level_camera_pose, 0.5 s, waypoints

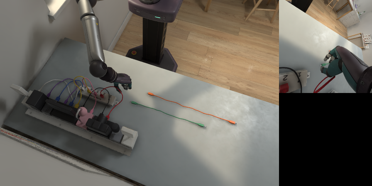R -99 931 458, 3 94 -33, 82 17 55, 12, tips 15 28 124, 15 66 125, 6 44 74, -10 40 65, -21 39 60. Base. Camera 1797, -1 90 43, 100 1 0
R475733364503594467582517555012t500500500i500500500m500500500r500500500l500500500 B500500500

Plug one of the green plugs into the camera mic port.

R499728355481596477508524597012l500499500
